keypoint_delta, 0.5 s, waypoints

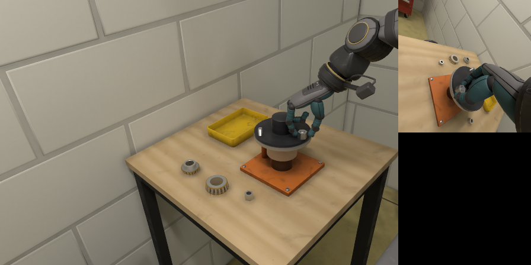R 180 378 590, 1 100 0, -97 1 26, 10, tips 13 23 104, 13 55 105, 5 36 61. Base. Camera 504, -6 51 86, 99 12 0

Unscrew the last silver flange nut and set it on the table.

R500499502489501501509501499t502518494i503480494m500500499 B500500500
